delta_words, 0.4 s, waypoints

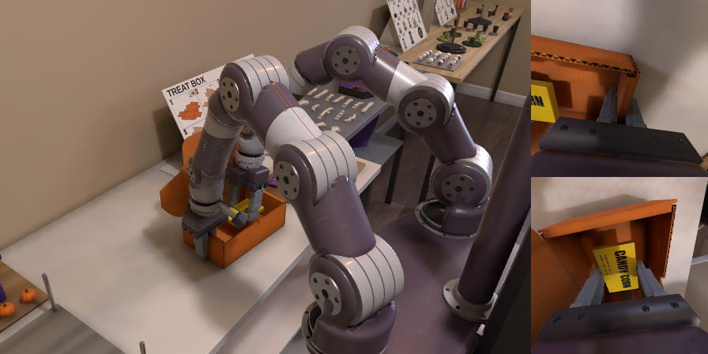R -31 661 895, -10 99 -13, 75 -1 -66, 57. L -113 702 795, -6 100 5, -65 0 -76, 13. Base. Camera 1526, 2 53 85, 100 -4 0

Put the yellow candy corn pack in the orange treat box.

R right 1 down 43 cw 1 close 10 L right 0 tipaway 0 close 4 B500500500
